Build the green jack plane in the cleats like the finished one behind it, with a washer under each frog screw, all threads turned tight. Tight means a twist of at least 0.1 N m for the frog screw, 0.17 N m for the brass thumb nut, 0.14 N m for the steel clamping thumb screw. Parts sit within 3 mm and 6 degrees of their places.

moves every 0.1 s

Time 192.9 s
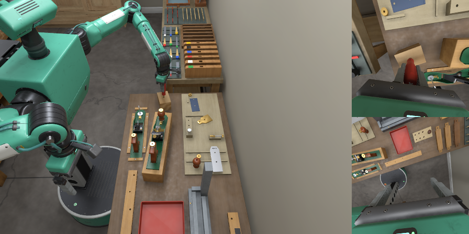C549 R437651331500600500488500401110e349609300 L484744519498600501471500404027e439658593

hold
hold
L499493500
L499482500
L500468500
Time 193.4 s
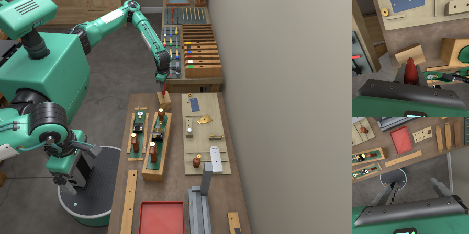C549 R437651331500600500488500401110e349609300 L485741519498600500471500404027e437658594

L500454500
L498449497501498500500
L496450493501496500500e501483498
L490460483500490500500
L482474470500482500500
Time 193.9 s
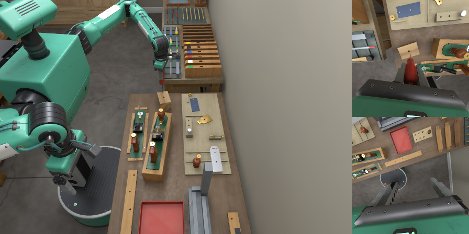C549 R437651331500600500488500401110e349609300 L483717515498600500478500402027e436650594

L476485459500476500500
L473492454500473500500
L471496453500472500500
L471498452500471499500e535492469
L471502453500471499500e536491464
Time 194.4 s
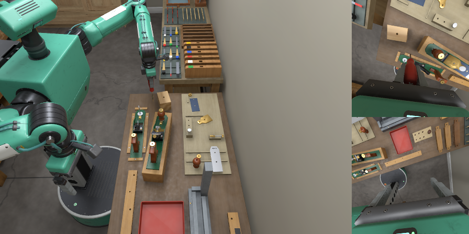C549 R437651331500600500488500401110e349609300 L469713491499600501528501404027e452646581

L472507454499472500500
L474515457499473500500
L476522460499474500500
L478527466499477500500
L482526472499481500500
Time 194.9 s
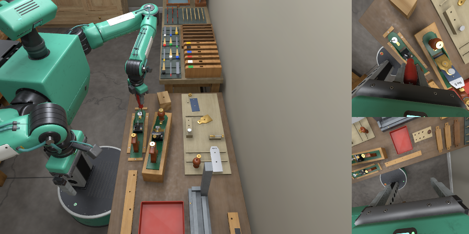C549 R437651331500600500488500401110e349609300 L455722468499600500569500428027e470650558

L488522481500487500500
L494516492500494500500
L497510499
Le500501498
hold
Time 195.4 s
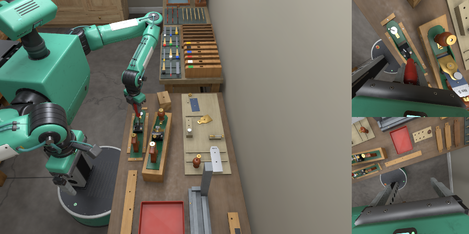C549 R437651331500600500488500401110e349609300 L452730463500600500578500437027e474655551

hold
hold
hold
hold
L500500502
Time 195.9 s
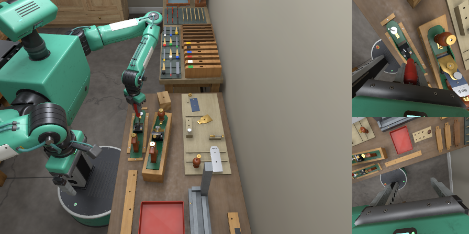C549 R437651331500600500488500401110e349609300 L452730463499600500577500437027e474655551

hold
hold
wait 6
L499504501499499500500
L499509502
L499509502499500500500
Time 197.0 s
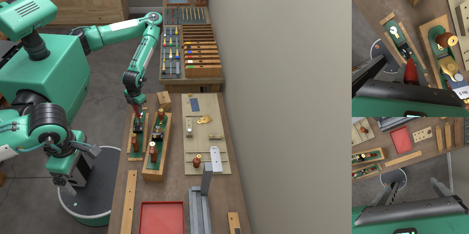C549 R437651331500600500488500401110e349609300 L453732463499600499578500437027e473656551

L500506501
L500503501
hold
hold
hold
L499501501
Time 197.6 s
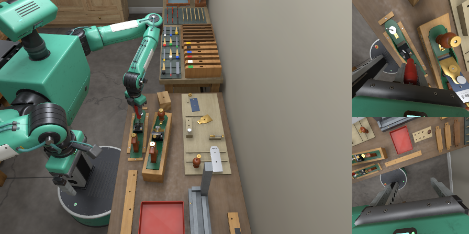C549 R437651331500600500488500401110e349609300 L453734463499600499578500437027e473658552

L498502500
L498503500
L499503501
L499502501
hold
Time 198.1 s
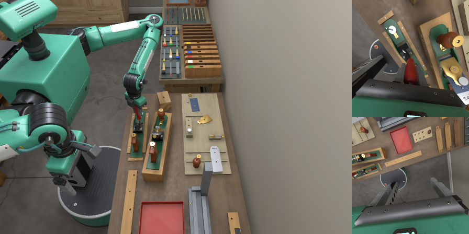C549 R437651331500600500488500401110e349609300 L452736463499600499578500437027e473659551

hold
L499501501
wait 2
L500502501499524500500
L500502501499548500500e500493497
L500502501499556500500
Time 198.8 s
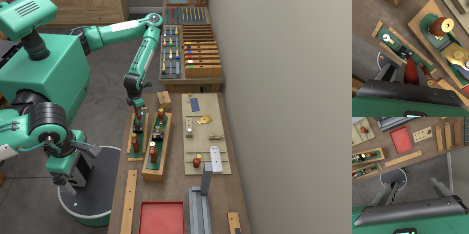C549 R437651331500600500488500401110e349609300 L453736463499600499543499410027e474657551

L499502500500557499500e503489494
L499502500500558499500
L499502500500559500500
L500502501499558500500e501491495
L499502501499558500500
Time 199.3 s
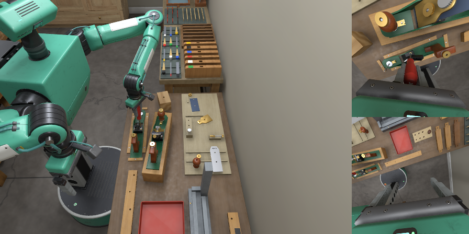C549 R437651331500600500488500401110e349609300 L453736463499600500440499420027e475651548

L499502501499557499500
L499502500500557499500e502493492
L499502500500557499500
L499502501500559499500e501491492
L499502501499559500500
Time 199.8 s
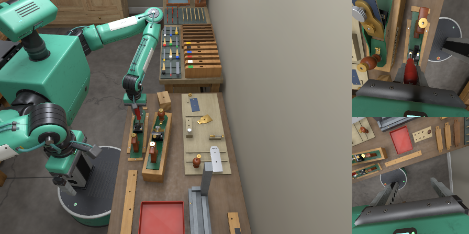C549 R437651331500600500488500401110e349610300 L452736462500600501401500513027e475647544

L499502501499558500500e500492494
L498502501499558499500
L498502501499558499500
L499502501499559499500e500490496
L499502501499558500500
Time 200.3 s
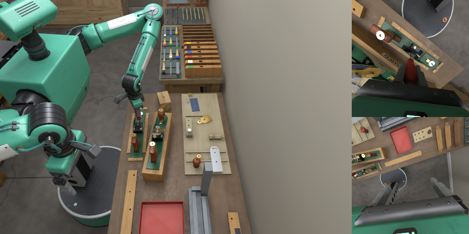C549 R437651331500600500488500401110e349609300 L452736462502600500464500593027e475641542

L499502501500557500500
L499502501499558499500
L499502502499558500500e499492499
L499502502499559500500
L499503502499559500500
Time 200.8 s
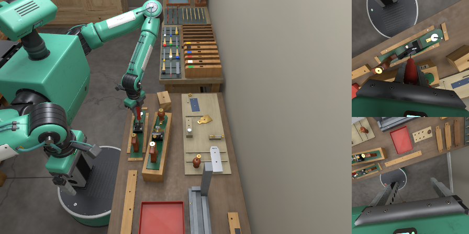C549 R437651331500600500488500401110e349609300 L452736463501600499565500576027e475636541

L499503501500558500500e500492496
L499503501500558500500
L499503501499553500500e499492495
L499503502499534500500
L499503502499513500500
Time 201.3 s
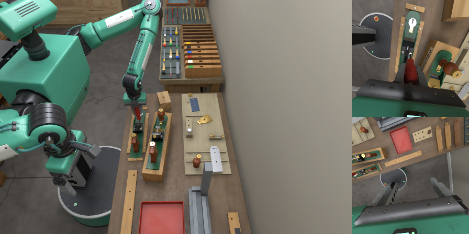C549 R437651331500600500488500401110e349609300 L452736463501600498600499503027e474631538

hold
hold
L499499501
L499496501500496500500
L499495500500476500500
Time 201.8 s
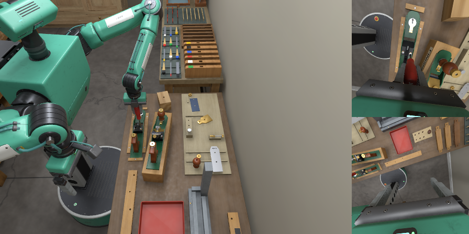C549 R437651331500600500488500401110e349609300 L452735463501600498600500509027e474631539

L499496500500455500500
L498498501500445500500
L498499501500443500500e502506503
L499499501500443500500
L499499500500443500500e501507500
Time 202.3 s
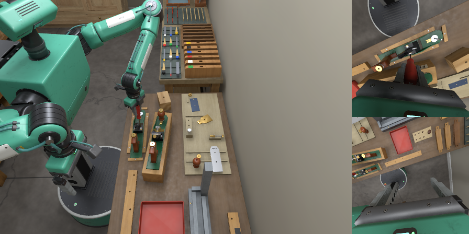C549 R437651331500600500488500401110e349609300 L452735463502600499544500590027e475634541

L499499500500443500500
L499499500500443500500
L500500501500444500500e502507504
L500500501499443500500
L499499501500442500500e501507503
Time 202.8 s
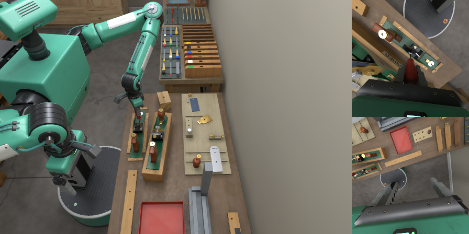C549 R437651331500600500488500401110e349609300 L452735462502600500442501582027e475639542

L499499501500442501500
L500499500500443501500e500507502
L500500501500443500500
L500500501500443500500
L500499501500443500500e500508505
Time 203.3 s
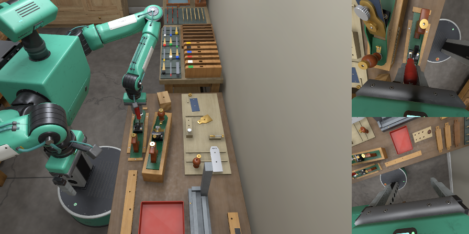C549 R437651331500600500488500401110e349610300 L453735462500600501401500488027e475643544

L500499502500442500500
L499499502500443500500e499507505
L499500501500442500500
L499499501500443500500e499509505
L499499502499443500500
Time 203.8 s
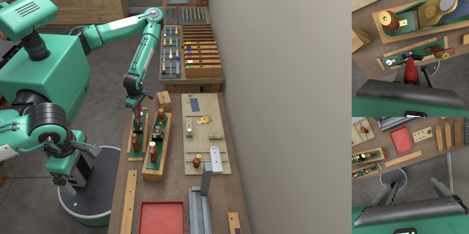C549 R437651331500600500488500401110e349610300 L453735463499600500464500407027e475648546

L499499502499443500500e498506507
L499500502500443501500
L499500501500443501500
L499499501500443500500e499508505
L498499501500447500500
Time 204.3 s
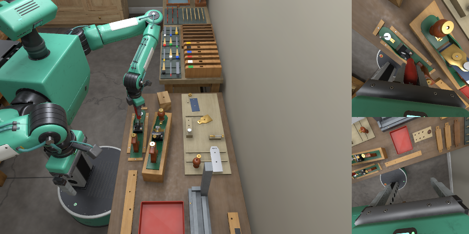C549 R437651331500600500488500401110e349609300 L453734463499600499564500423027e474652550

L499500501500467500500
L499501501500488500500
hold
hold
L499500502
L499501502
